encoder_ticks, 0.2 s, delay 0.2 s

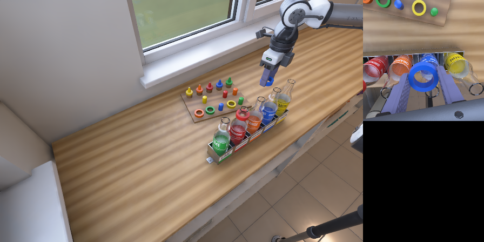R joints 80 100 -79 129 -75 91 -145, 593 -86 240, 1 0 -100, 27 -96 0, 43. Torso joints 690. Base. Camera 248 426 661, 59 -28 -76, -47 -88 -4
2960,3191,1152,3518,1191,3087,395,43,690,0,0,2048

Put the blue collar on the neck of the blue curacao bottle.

2994,3192,1173,3532,1210,3100,380,33,690,0,0,2048
